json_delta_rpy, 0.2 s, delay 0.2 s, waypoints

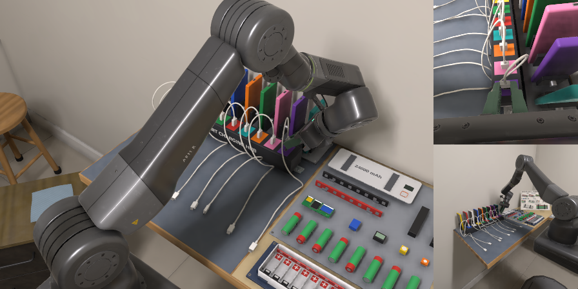R 649 -68 87, 1 64 -77, 100 -1 0, 15. Base. Camera -119 -424 836, 58 46 -67, 60 -80 -2

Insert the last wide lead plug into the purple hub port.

{"arm": {"position": {"x": 1.0, "y": -0.5, "z": -16.0}, "grip": 0.00}, "base": {"forward": 0.2, "left": -0.1, "turn_left": 0.0}}
